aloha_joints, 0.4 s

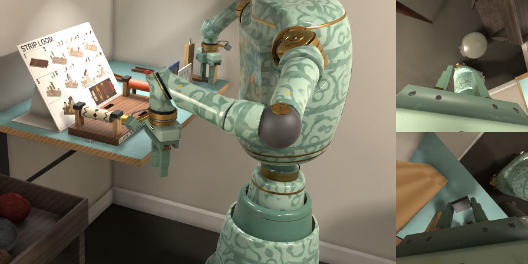R joints 72 122 -108 109 106 -54 -30, 144 -608 39, 0 0 -100, -48 88 0, 40. L joints 65 66 -60 116 116 -116 100, 431 325 125, 0 0 -100, 26 -97 0, 43. Torso joints 290. Base. Camera 568 1489 741, -17 -90 -40, -98 16 7
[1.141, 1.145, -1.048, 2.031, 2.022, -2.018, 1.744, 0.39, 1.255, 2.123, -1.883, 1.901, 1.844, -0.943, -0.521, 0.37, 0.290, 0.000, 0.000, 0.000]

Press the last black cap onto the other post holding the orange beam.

[1.144, 1.146, -1.048, 2.031, 2.025, -2.020, 1.745, 0.39, 1.190, 2.286, -1.568, 2.044, 2.056, -1.234, -0.551, 0.28, 0.289, 0.000, 0.000, 0.000]
